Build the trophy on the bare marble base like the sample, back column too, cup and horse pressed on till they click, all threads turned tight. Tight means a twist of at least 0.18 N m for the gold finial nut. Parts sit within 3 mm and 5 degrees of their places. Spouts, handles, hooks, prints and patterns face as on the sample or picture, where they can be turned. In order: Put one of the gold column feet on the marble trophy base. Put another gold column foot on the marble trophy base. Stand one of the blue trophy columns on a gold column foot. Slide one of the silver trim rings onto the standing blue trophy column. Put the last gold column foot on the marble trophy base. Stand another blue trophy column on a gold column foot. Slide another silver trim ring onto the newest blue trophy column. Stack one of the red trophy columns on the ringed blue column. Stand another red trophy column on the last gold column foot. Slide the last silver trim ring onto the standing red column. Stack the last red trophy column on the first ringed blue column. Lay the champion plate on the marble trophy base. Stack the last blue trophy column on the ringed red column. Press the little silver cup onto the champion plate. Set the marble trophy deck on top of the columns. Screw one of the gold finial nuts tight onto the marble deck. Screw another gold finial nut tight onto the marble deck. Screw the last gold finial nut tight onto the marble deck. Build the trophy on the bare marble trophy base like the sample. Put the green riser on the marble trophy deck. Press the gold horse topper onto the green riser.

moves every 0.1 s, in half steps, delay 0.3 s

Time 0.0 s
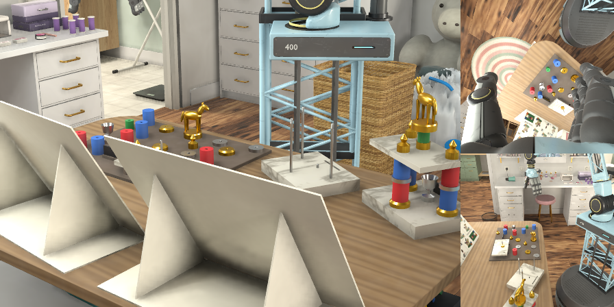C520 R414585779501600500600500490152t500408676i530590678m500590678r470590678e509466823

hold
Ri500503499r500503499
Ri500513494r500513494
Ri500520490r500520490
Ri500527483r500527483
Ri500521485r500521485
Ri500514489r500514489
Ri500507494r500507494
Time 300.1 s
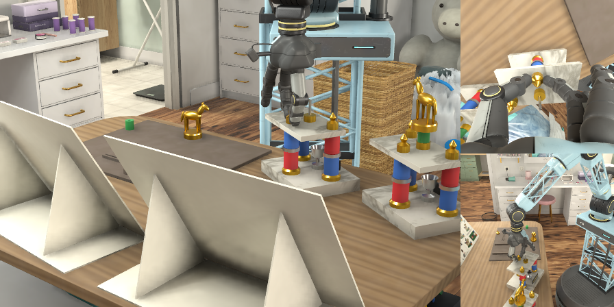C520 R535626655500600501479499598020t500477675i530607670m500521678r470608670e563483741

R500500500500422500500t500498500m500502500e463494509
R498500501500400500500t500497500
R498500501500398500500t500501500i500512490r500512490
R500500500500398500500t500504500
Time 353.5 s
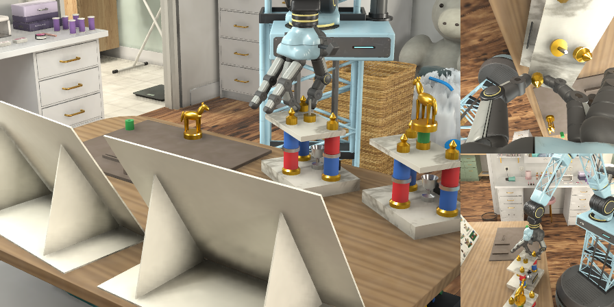C520 R543626678500600500418500443022t500477676i530624658m500522678r470618663e545472758

Ri500492505r500494504
Ri500492505r500495503
R498498501500506500500i500492505r500493504
R498498501500540500500i500492505r500495503
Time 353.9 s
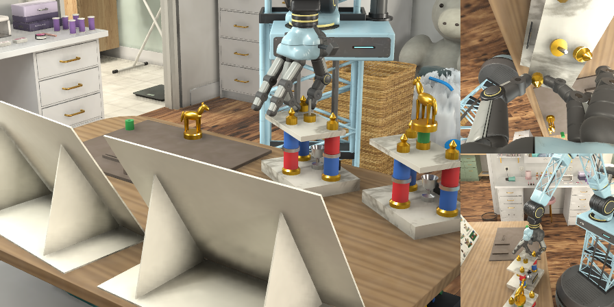C520 R543626678500600500418500443020t500478676i530612667m500521677r470610669e545472758

R500498500500576500500i500493504r500496502
R500498500500596500500r500497502
R500498500500598500500
R500498500499598498500
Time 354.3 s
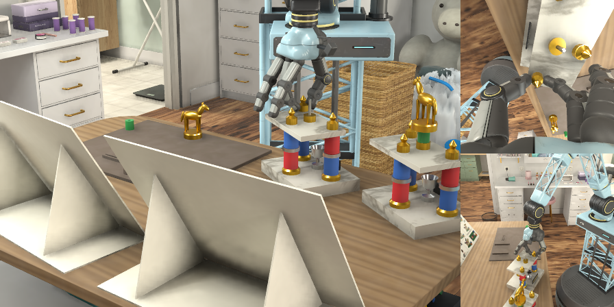C520 R543626678500600500412500452020t500478676i530603673m500520677r470603673e546472758

R500498500499600498500e527500497
R500498500500600500500i500498500r500501499
R500498500502598499500
R500498500502598499500t500511496i500498501r500501499
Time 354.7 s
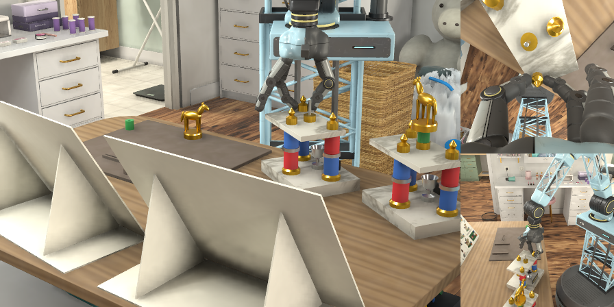C520 R543626678500600500402500520020t500478676i530599675m500521677r470600675e553472757

R500498500500600500500i500498501r500498501
R502498499500600500500
R502498499500580500500t500506498i500499500m500491497r500499500
R500498500500544500500t500499500i500501499m500499500r500501499
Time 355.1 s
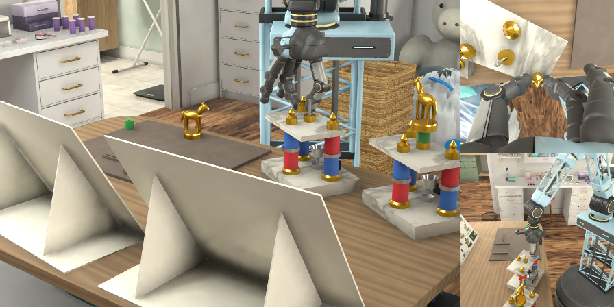C520 R543626678501600500439500579020t500478676i530596675m500521677r470601674e559472756

R500498500500516500500m500501500r500502499
Rt500499500
R500500500500478500500t500499500i500501500
R501500502500440500500t500499500m500500499e473496505
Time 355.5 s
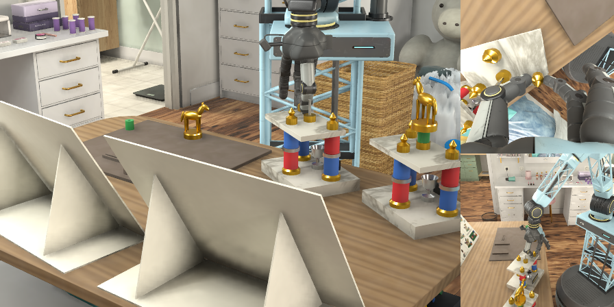C520 R543626678500600500488500599021t500478676i530595676m500521678r470599675e566473756

R500500500500412500500t500497500m500502500
R497500500500402500500t500497500m500502500
R500500500498400501500
R501498502498400501500t500498500i500513493r500511493
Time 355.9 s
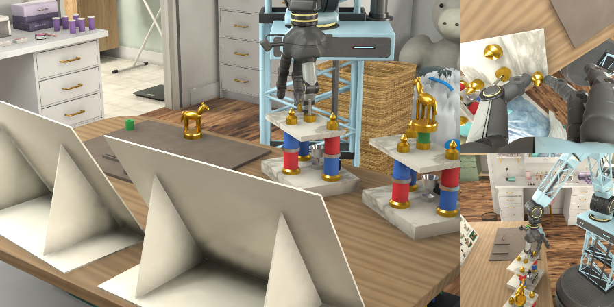C520 R543626678500600500474500596024t500476676i530597675m500523678r470601674e564473756

R500498500500400500500i500519489r500515490
R500500500500402500500i500521486r500516489e460500506
R500502500500402500500i500515489r500514490
R498500501500402500500t500504500i500511491m500498501r500510492
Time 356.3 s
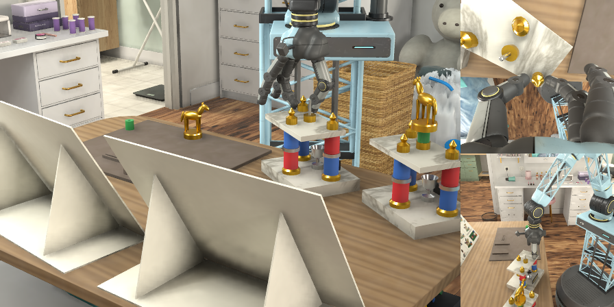C520 R543626678500600500417500555029t500473676i530599674m500525678r470603673e557472757

R500500500500400500500t500506500m500496501
R500500500500406500500m500495500
R498500501500438500500t500506500m500494500
R498500501500472500500t500503499m500496498
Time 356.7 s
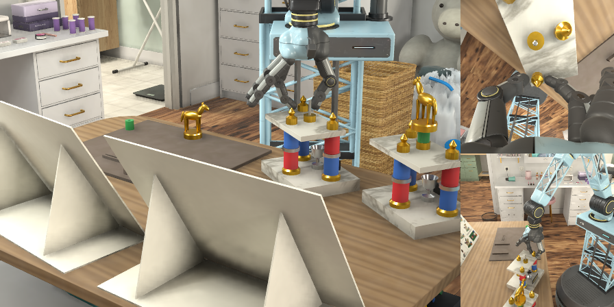C520 R543625678500600500401500487029t500473676i530622659m500525678r470622659e549472758

R500500500500492500500t500507497i500496504m500489496r500496503
R500500500500506500500t500511495i500493506m500483493r500493506
R500500500500540500500t500512495i500493506m500482493r500492506
R500498500500576500500i500492506m500482493r500492506
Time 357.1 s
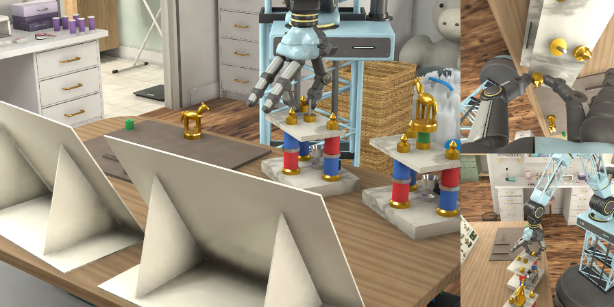C520 R543626678500600500417500443022t500477677i530624657m500522679r470624657e545472758

R500498500499596498500i500492506r500492506
R500498500499600498500i500492506r500492505e527498497
R500498500500600500500i500492505r500492505
R500498500502600499500i500492505r500492505
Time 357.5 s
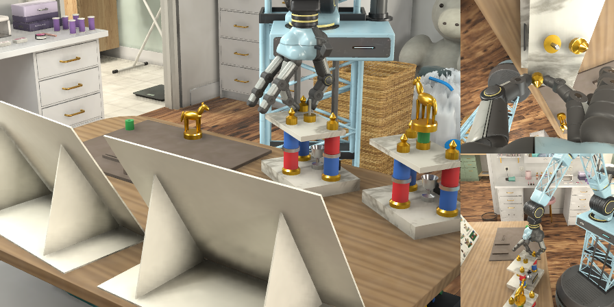C520 R543626678500600501406500467020t500478676i530617663m500521678r470616664e548472758

R500498500500598500500i500493504r500492505
R500498500500598500500i500493504r500492505
R500498500500598500500i500494503r500492504
R500498500500600500500
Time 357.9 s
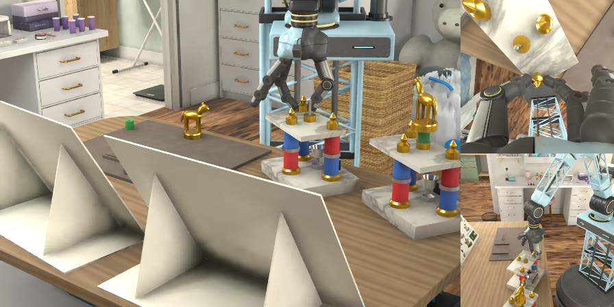C520 R543626678500600500404500529020t500478676i530608670m500521678r470607670e554472757

R500496500500600500500i500496502e530502498
R502498499500580500500t500506498i500499500m500491497r500501500
R502498499500544500500t500501500i500502499m500499500r500502499
R500496500500516500500t500499500m500501500r500502499
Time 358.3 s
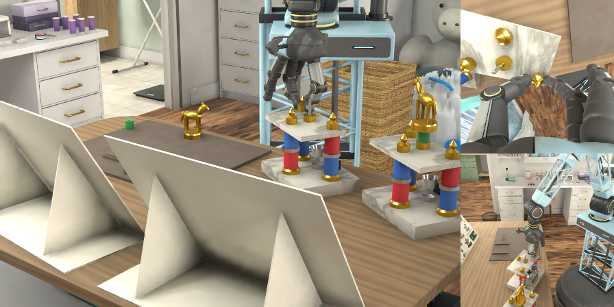C520 R543626678500600500455500589020t500478676i530600674m500521678r470597675e562472756

R500498500t500499500
R500500500500480500500t500499500
R500500500500440500500t500498500m500500499
R498500501500410500500t500496500m500502500
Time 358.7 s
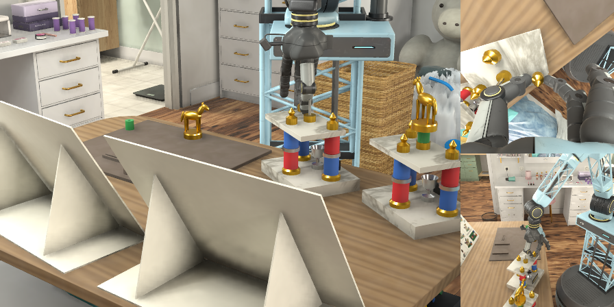C520 R543626678500600500492500600022t500477676i530600674m500523679r470598675e565473756

R498500501500400500500m500502499
R500500500500400500500t500498500i500502499r500502499
R500500500500402500500i500512492m500501500r500514492
R498500501500402500500i500516490r500516490
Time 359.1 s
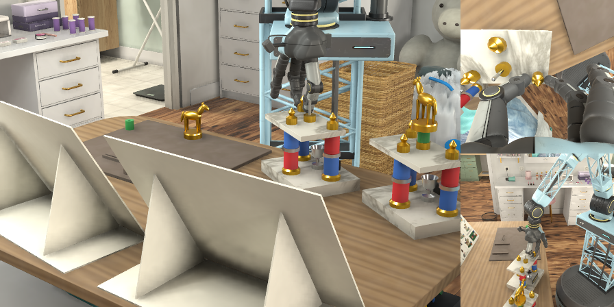C520 R543626678500600500457500590026t500475676i530601674m500524678r470598675e562472756

R500500500500402500500i500516489r500516489
R500500500500400500500t500499500i500512491r500514490e461498507
R500500500500400500500t500503500i500509492m500498500r500511491
R498500501500402500500t500505500i500506495m500495500
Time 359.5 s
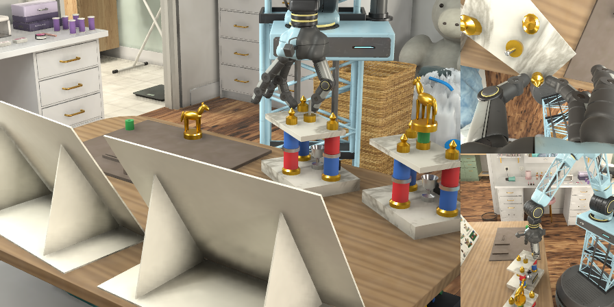C520 R543626678500600501412500548029t500473676i530607670m500525678r470606671e555472757

R501500502499408498500t500505500
R501500502499438498500t500505500m500495500
R498500501500470500500t500501500m500499500
R500500500t500505498i500498502m500492497r500504497
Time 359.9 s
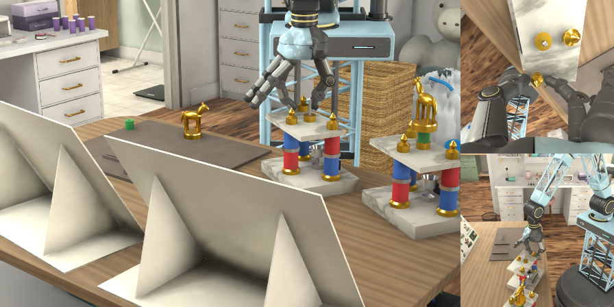C520 R543626678500600501405500470026t500475676i530624658m500524678r470621660e548472758

R500500500500506500500t500509496i500494505m500485494r500499500
R500500500500540500500t500512495i500492507m500482493r500495504
R500498500500576500500i500492506r500492506
R502498499500596500500i500492506r500492506
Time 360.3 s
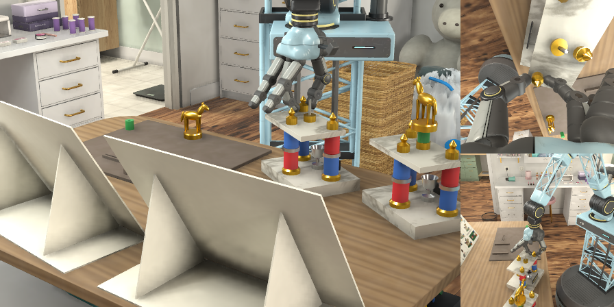C520 R543626678500600500418500443023t500477676i530625657m500522678r470620661e545472758

R500498500499600498500i500492506m500483494r500492506e527498497
R500498500500600500500i500492505r500492505
R500498500500600500500i500492505r500493504
R500498500500598500500i500493504
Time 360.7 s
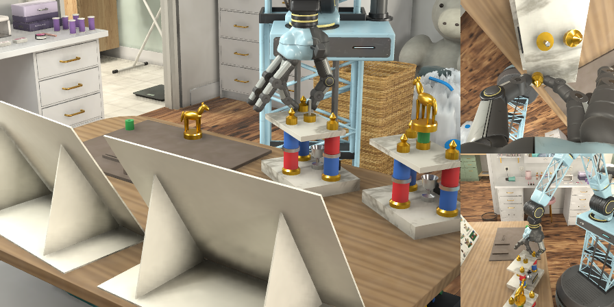C520 R543626678500600501401500484020t500478675i530615665m500521677r470613666e550472758

R500498500500598500500i500492504r500495503
R500498500500600500500i500493504r500494503
R500498500500600500500i500494503
R500498500500598500500i500495502e529504496
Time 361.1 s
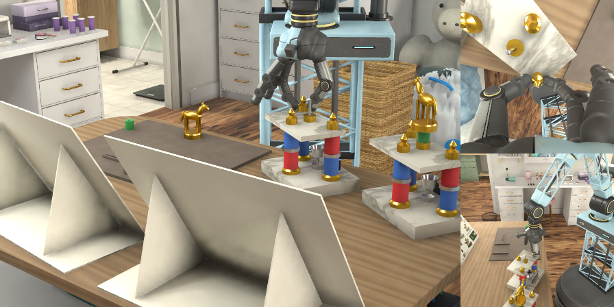C520 R543626678500600500415500553020t500478675i530606671m500521678r470604672e556472757

R500498500502578499500t500506498i500499500m500491497r500501500
R500498500500546500500t500501500i500503499m500499500r500503499
R500498500500518500500t500499500i500504498m500501500r500502499
hold
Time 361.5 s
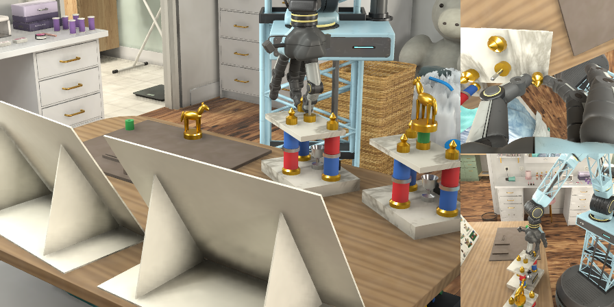C520 R543626678500600500471500596020t500478675i530597675m500521678r470599675e563473756

Rt500499500m500500499
Rt500499500m500501500
Rt500497500m500502500
Rm500502500
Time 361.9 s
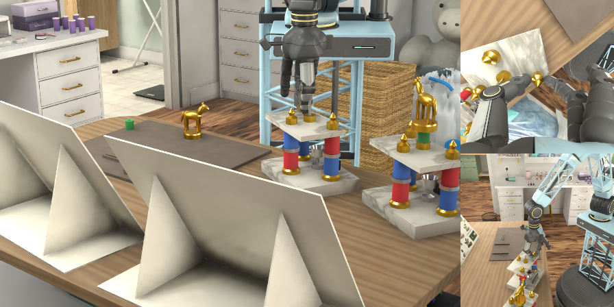C520 R543626678500600501492500600023t500476676i530600674m500523678r470601674e565473756

Ri500504498r500504498
Ri500513492r500514491
Rt500499500i500516490r500516490
R500500500500478500500i500515489r500514490
R500500500500440500500i500512491r500511491
R498500501500412500500
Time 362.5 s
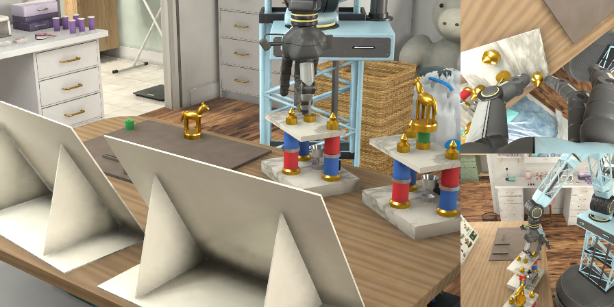C520 R543626678500600501492499600028t500473676i530605671m500525678r470606671e565473756

R498500501500402500500i500505496r500505496
R500500500500400500500r500503498
R500498500498400501500
R498498501498402501500
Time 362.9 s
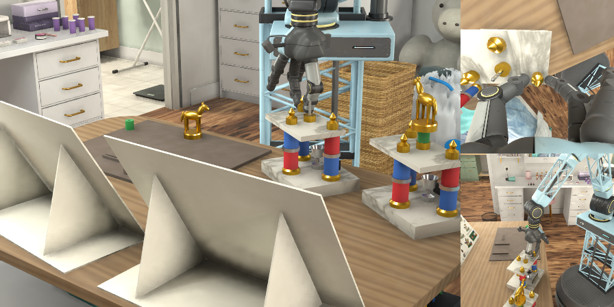C520 R543626678500600501465499594029t500473676i530621660m500525678r470621660e562473756

R498500501500402500500r500501499
R500502500502402499500e457500503
R500502500500402500500t500503500m500498500
R500498500500402500500t500505500m500495500
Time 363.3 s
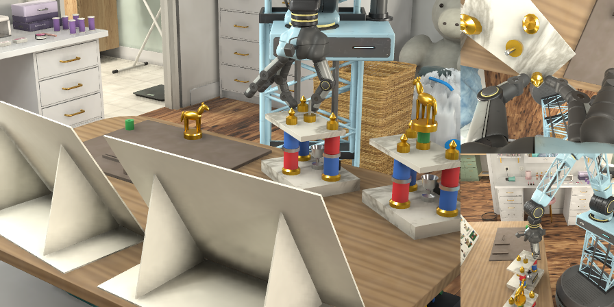C520 R543625678500600500408499540029t500473676i530624657m500525678r470623658e555472757

R501498502500406500500
R500502500500436500500t500505500m500495500
R498502501500472500500t500501499m500497499
R500502500500492500500t500506498i500496503m500491497r500499501
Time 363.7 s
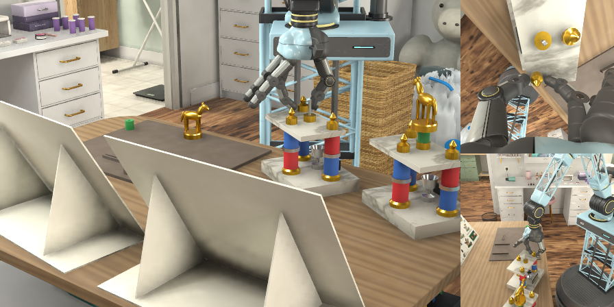C520 R543626678500600501405500470025t500475676i530624657m500523678r470623658e548472758

R500500500502506499500t500510496i500493506m500485494r500495504
R500500500500540497500t500512496i500492506m500483493r500491507
R500500500499576498500i500492506m500483494r500492507
R502498499500596500500i500492506r500492506
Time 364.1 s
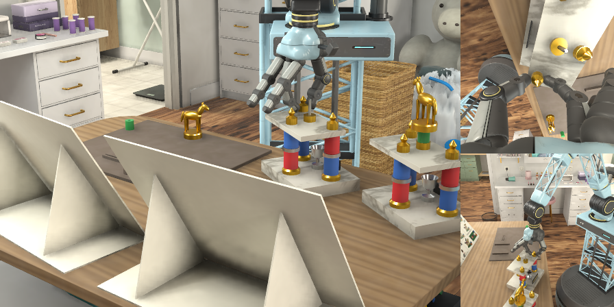C520 R543626678499600500418500443022t500476676i530623658m500522678r470623659e545472758

R502498499500600500500i500492505r500492505
R499500498500600500500i500492505r500492505e531500496
R499498498500600500500i500492505r500492505
R499498498500600500500i500492505r500492505
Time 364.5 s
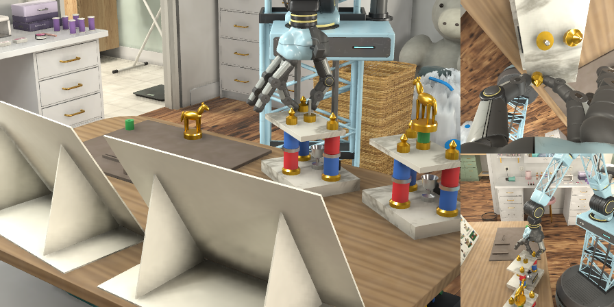C520 R543626678500600501401501484020t500477676i530613666m500520678r470613666e549472758

R499498498500598500500i500492505
R499498498500598500500i500492504
R499498498500598500500
R499498498501600502500e533502495
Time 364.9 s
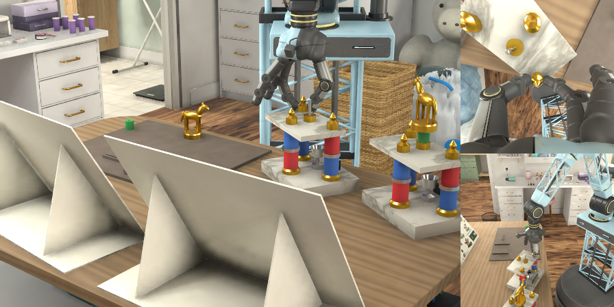C520 R543626678501600501416500554020t500477676i530604672m500520678r470603673e556472757

R500498500501580502500t500506498i500501500m500491497
R500498500500546500500t500499500i500502499m500499500
R500498500500516500500i500502499m500501500
R498498501500504500500t500499500
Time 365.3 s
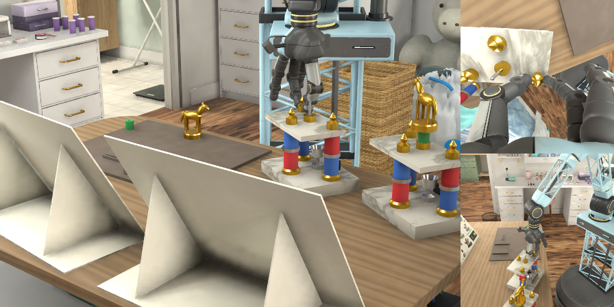C520 R543626678500600501471499596020t500477676i530596676m500520678r470600675e563473756

R500500500500478500500t500499500
R500500500500440500500t500498500m500501500
R498500501500412500500t500497500m500502500
R498500501500402500500t500497500m500502499
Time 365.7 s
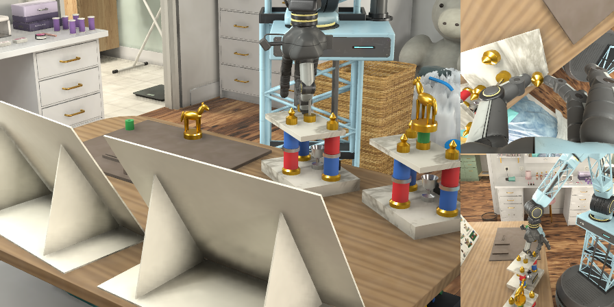C520 R543626678500600501492499600023t500476676i530598675m500522678r470600675e565473756

R500500500500400500500t500498500i500506497r500506496
R500500500500400500500i500515491m500501500r500514491
R500500500500400500500i500518489r500519487
R500498500500402500500i500516489r500515489e460498509
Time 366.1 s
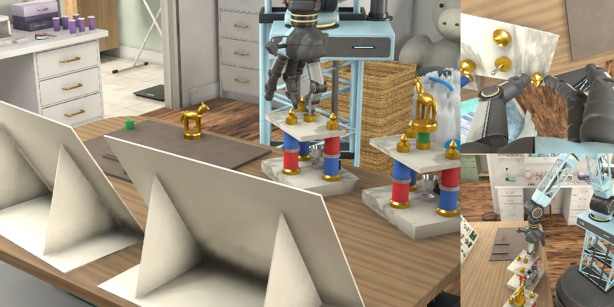C520 R543626678500600501442499581028t500473676i530598675m500524678r470600675e560472756

R500498500500402500500i500512491r500511491
R498500501500402500500t500503500i500508493m500498500r500507494
R500502500499400498500t500505500m500495500
R500502500500406500500t500505500
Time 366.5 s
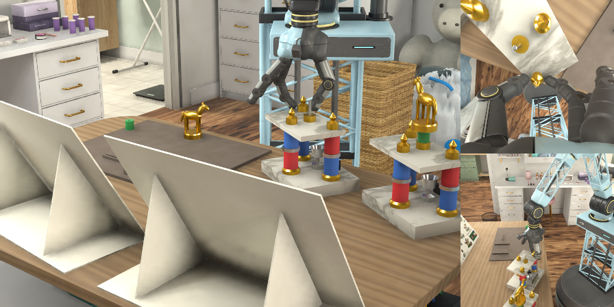C520 R543626678500600501403499523030t500472676i530616664m500525678r470617663e553472757

R498500501500438500500t500505500i500503497m500495500r500501499
R500500500500472500500t500501500m500499500
R500500500500492500500t500505498i500503497m500493498r500499501
R500502500502506499500t500509497i500499501m500486495r500494505
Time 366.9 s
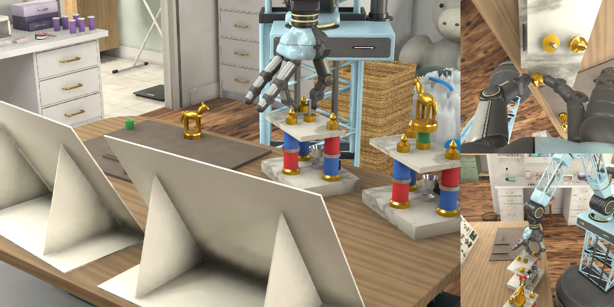C520 R543626678500600500411500454023t500475676i530621660m500522678r470624657e546472758

R500500500502540499500t500512495i500495504m500482492r500493506
R500500500500576500500i500493505m500482493r500492506
R500500500498596501500t500512496i500492506r500492506
R500498500500600500500i500492505r500492506
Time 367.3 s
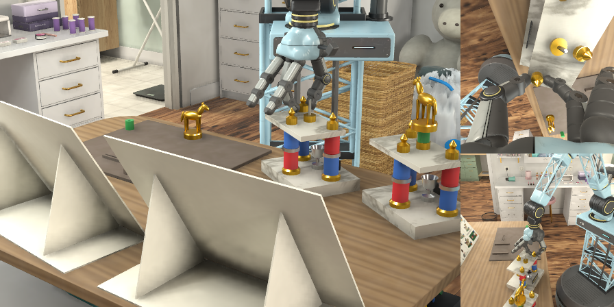C520 R543626678500600501418500443022t500476676i530620661m500521678r470624658e545472758

R500498500499600498500i500492505r500492505
R500498500500600500500i500493504r500492505e527498497
R500498500500598500500t500512496i500493504r500492505
R499500498500598500500i500493504r500492505
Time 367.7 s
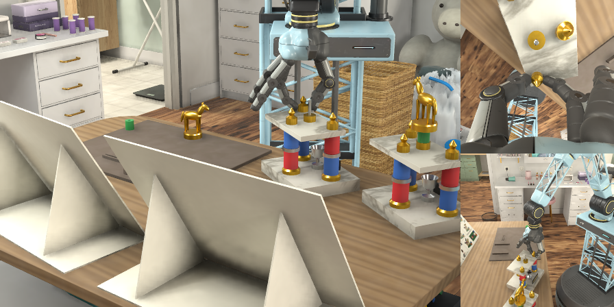C520 R543626678500600501400500493020t500477676i530612667m500520677r470614665e551472757

R499498498500598500500i500494503r500492504
R499498498500600500500r500493503
R499498498500600500500
R500498500500580500500t500506498m500491497r500500501
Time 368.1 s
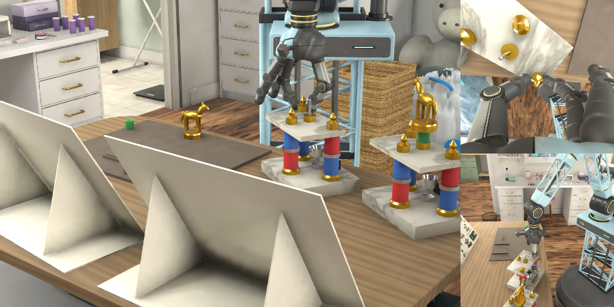C520 R543626678501600501426500567020t500477676i530602673m500520678r470603672e557472757

R500498500500544500500t500499500i500502499m500499500r500504499
R500496500500516500500m500501500
Rt500499500
R500500500501480502500t500499500m500500499
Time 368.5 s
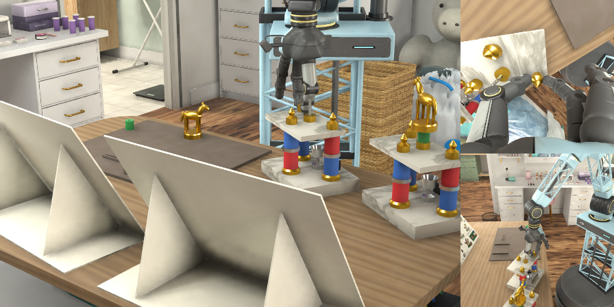C520 R543626678500600500479500598020t500477676i530598675m500520678r470597675e565473756

R500500500501440502500t500498500m500500499
R500500500500410500500t500496500m500502500
R498500501500400500500m500502500
R498500501500400500500t500498500i500502499r500501499e458496507
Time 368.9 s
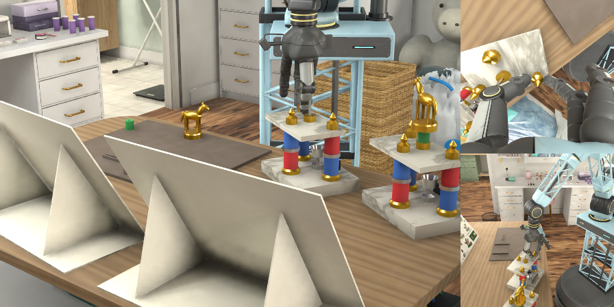C520 R543626678500600500491500600023t500476676i530600674m500522678r470600674e565473756

R500500500500402500500i500513492r500512492
R500498500500402500500i500516490m500501500r500518488
R500500500500402500500i500516489r500516489
R500500500500400500500i500513490r500513491
